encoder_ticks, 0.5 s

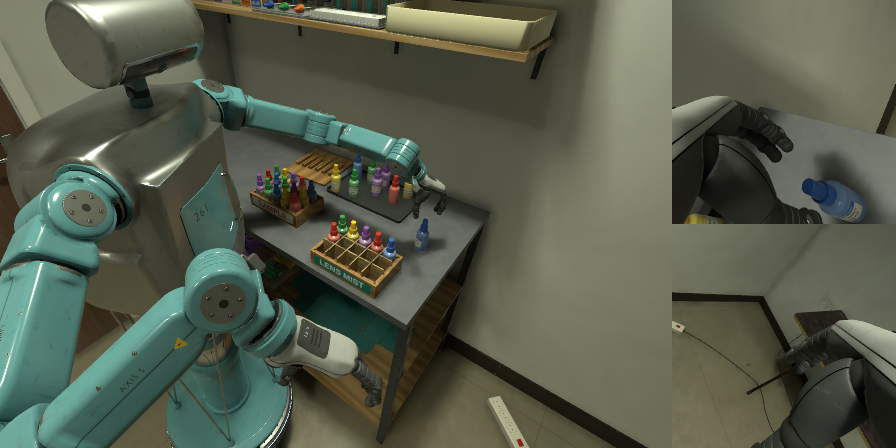R joints 38 66 -14 125 61 -91 37, 439 -349 287, 0 0 -100, 100 0 0, 96, tips 15 -12 123, 21 106 124, 4 106 125. L joints 70 32 -67 71 33 -78 69, 637 278 141, 0 0 -100, -86 -51 0, 60, tips 15 -9 124, 24 -84 125, 7 -84 125. Torso joints 388. Base. Camera 478 -581 752, -10 78 -62, 99 14 1
2481,2800,1893,3475,2744,1012,2474,96,15,-12,123,21,106,124,4,106,125,2840,2407,1289,2861,2423,1162,2831,60,15,-9,124,24,-84,125,7,-84,125,388,0,0,2048

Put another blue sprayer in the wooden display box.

2482,2800,1893,3476,2745,1011,2474,96,15,-12,123,21,106,124,4,106,125,2830,2487,1273,2888,2564,1359,2540,35,15,-21,124,24,-72,125,6,-72,125,388,0,0,2048
